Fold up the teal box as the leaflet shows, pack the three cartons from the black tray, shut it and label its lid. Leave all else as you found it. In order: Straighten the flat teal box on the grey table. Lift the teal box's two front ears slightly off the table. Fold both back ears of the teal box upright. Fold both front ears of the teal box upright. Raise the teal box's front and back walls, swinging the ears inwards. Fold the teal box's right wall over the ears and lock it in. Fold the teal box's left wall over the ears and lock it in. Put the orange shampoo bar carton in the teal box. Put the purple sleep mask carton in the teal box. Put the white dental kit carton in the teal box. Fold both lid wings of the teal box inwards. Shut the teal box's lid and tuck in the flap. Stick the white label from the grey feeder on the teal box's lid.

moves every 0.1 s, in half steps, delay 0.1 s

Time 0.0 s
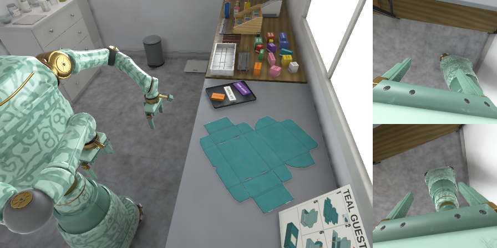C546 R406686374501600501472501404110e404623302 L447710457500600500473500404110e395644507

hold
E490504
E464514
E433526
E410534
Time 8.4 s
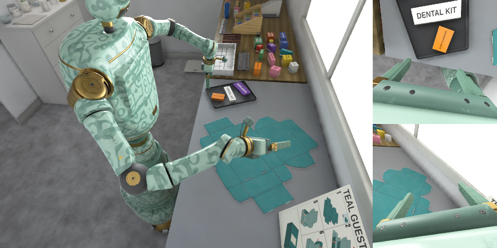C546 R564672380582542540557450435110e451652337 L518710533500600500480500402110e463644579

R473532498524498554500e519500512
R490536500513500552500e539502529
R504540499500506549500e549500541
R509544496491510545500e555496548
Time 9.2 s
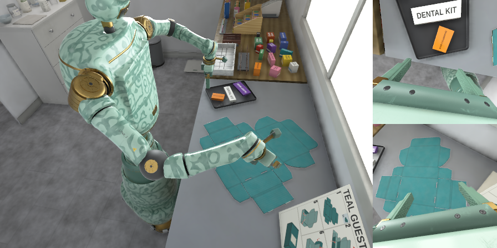C546 R560689378541583538564504423110e466650350 L518710533500600500480500402110e463644579

R491524494476514534500e539484551
R487516495478512531500e533484550
R485512497479512527500e530484545
R483508497479510525500e527484539
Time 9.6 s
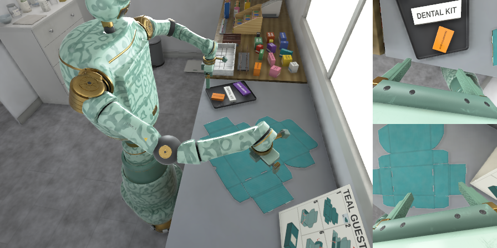C546 R558694376521596521554506416110e475647361 L518710533500600500480500402110e463644579

R483504497480508521500e521486532
R485502497483506518500e517488531
R487500499487506515500
R490498500490504510500
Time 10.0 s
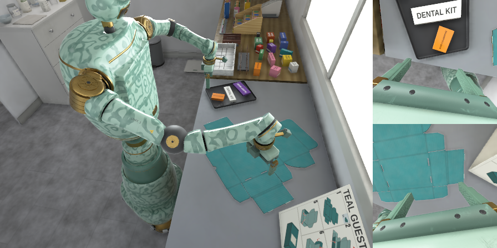C546 R555695376506600506548502412110e479644368 L518710533500600500480500402110e463644579

R494498499493502508500
R496498499495502505500
hold
hold
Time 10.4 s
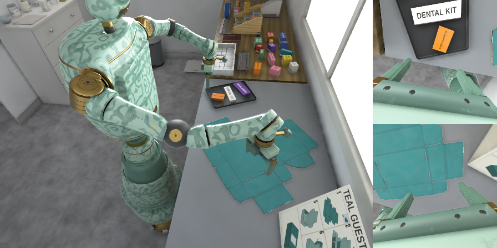C546 R553695375500600500546500411110e481642371 L518710533500600500480500402110e463644579

hold
hold
R498498498
Re499516494 L500498500e503502504
R500498500e500524492 Le503504505
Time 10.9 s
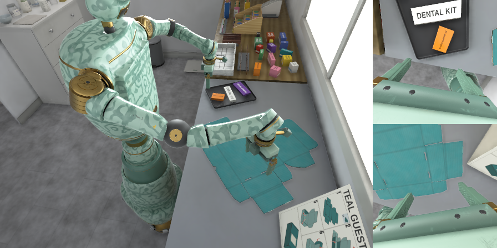C546 R553695375500600500546500411110e481642371 L518710533500600500480500402110e463644579

R500498500e502526491 L498498500e504506507
Re502524491 Le504506507
Re504528489 Le506506507
Re504532489 Le508508507
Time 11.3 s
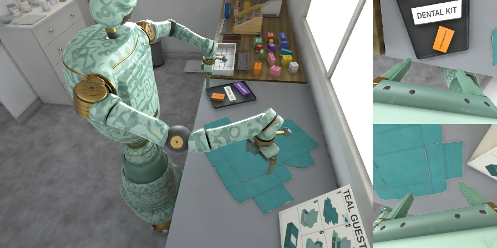C546 R553695375500600500546500411110e482647370 L518710533500600500480500402110e464645581

R498498500e506534489 L500498500e506508509
Re507534486 Le506508509
R498498500e509534486 Le508508509
Re511534485 Le508506507
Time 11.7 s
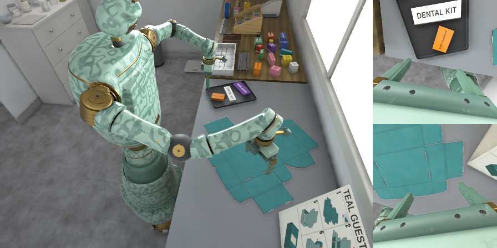C546 R553695375500600500545500411110e483655367 L518710533500600500480500402110e465647583

Re511530485 Le506506507
R498498500e511528483 Le505504505
Re510524481 Le505504505
Re512520479 L498500500e505502505
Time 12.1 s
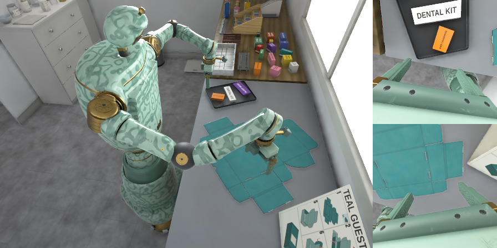C546 R553694375500600500545499411110e485662363 L518710533500600500480500402110e467648584

R498500500e512516479 Le505500503
Re510512479 Le502498502
R498500500e508508482 L498500500e502496502
Re507508486 Le502496500
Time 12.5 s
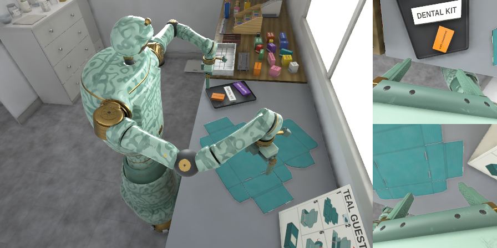C546 R553695375500600500545499411110e488665359 L518710533500600500480500402110e467648585

R498500500500498502500e506506489 Le502498500
Re504504491 L498502500
R500502498
hold
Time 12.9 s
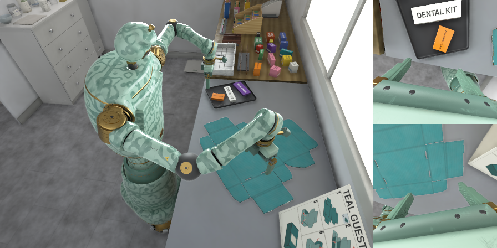C546 R553695375500600500546500411110e489667356 L518710533500600500480500402110e467647585

R498500500
hold
hold
hold
R500502500 L499500476500496502497
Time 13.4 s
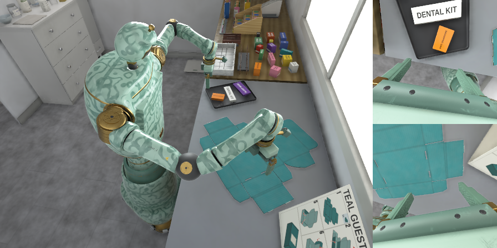C546 R553695375500600500546500411110e489667356 L518710533500600500480500402110e467647585

R504506501500500500490e500500500 L502500453500490500494
R511512502e503500505 L507502437500486500500
R513514501502500500488e504504507 L509500427500484500494
R516520501e504504511 L509500406502480500500
